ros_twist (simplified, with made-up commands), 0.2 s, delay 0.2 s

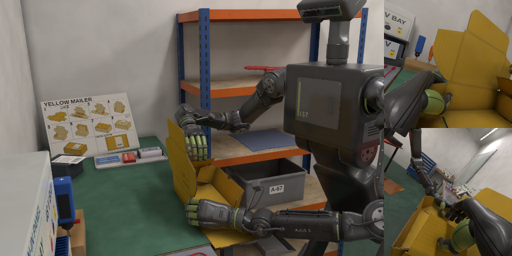R 355 -273 129, 14 44 -89, 26 85 47, 47, tips 15 15 124, 21 77 126, 4 77 125, -13 78 122, -27 80 110. L 473 -129 40, 6 -93 -35, -88 11 -45, 0, tips 18 -52 118, 21 -65 125, 4 -58 124, -12 -55 121, -27 -60 109. Base. Camera 964 691 556, -49 -83 -27, -86 52 -3

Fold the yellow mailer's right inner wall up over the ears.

right_twist: {linear: {x: -0.001, y: 0.020, z: -0.023}, angular: {x: 0.06, y: -0.02, z: -0.01}}
right_gripper: {position: 0.032}
right_thumb: {thumb_x: 0.004, thumb_y: 0.045, thumb_z: -0.008}
right_index: {index_x: 0.000, index_y: -0.024, index_z: -0.005}
right_middle: {middle_x: 0.000, middle_y: -0.017, middle_z: -0.005}
right_ring: {ring_x: 0.000, ring_y: 0.000, ring_z: 0.000}
right_little: {little_x: 0.000, little_y: 0.000, little_z: 0.000}
left_twist: {linear: {x: 0.000, y: 0.000, z: 0.000}, angular: {x: 0.00, y: 0.00, z: 0.00}}
left_gripper: {position: 0.000}
left_thumb: {thumb_x: 0.000, thumb_y: 0.000, thumb_z: 0.000}
left_index: {index_x: 0.000, index_y: 0.000, index_z: 0.000}
left_middle: {middle_x: 0.000, middle_y: 0.000, middle_z: 0.000}
left_ring: {ring_x: 0.000, ring_y: 0.000, ring_z: 0.000}
left_little: {little_x: 0.000, little_y: 0.000, little_z: 0.000}
cmd_vel: {linear: {x: 0.000, y: 0.000}, angular: {z: 0.00}}
